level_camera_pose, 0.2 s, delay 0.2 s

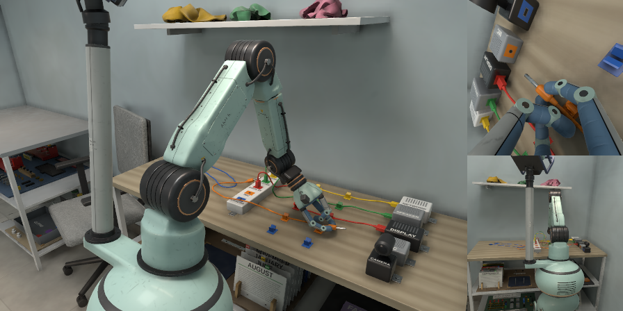R 278 590 865, 57 69 -45, -54 73 42, 19, tips 0 28 100, 12 0 144, -12 0 144. Base. Camera 622, -1 37 93, 100 3 0
R569647466557569455446573542019t500500500i500500500m500500500 B500500500

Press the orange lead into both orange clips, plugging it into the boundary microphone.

R570652466558568455446573542004i483499492m517499492
